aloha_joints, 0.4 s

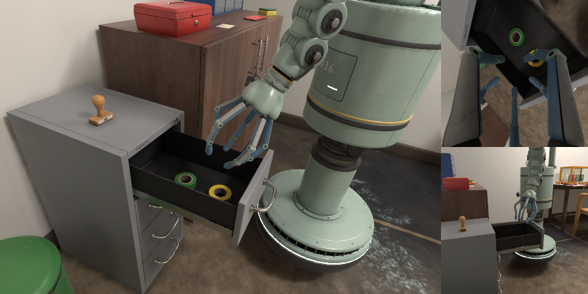R joints -21 22 2 34 -162 17 59, 459 69 629, 48 -8 -87, -44 84 -32, 74, tips 0 -43 192, 41 -13 191, 25 35 191, -25 35 191, -41 -13 191. Torso joints 74. Camera 676 546 994, -33 -76 -56, -93 35 8
[-0.365, 0.385, 0.041, 0.595, -2.821, 0.296, 1.035, 0.40, 0.000, -0.043, 0.192, 0.041, -0.013, 0.191, 0.025, 0.035, 0.191, -0.025, 0.035, 0.191, -0.041, -0.013, 0.191, 0.074]

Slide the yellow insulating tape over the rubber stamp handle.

[-0.335, 0.385, 0.126, 0.574, -2.852, 0.254, 1.074, 0.41, 0.000, -0.043, 0.192, 0.041, -0.014, 0.191, 0.026, 0.035, 0.191, -0.026, 0.035, 0.191, -0.041, -0.014, 0.191, 0.074]
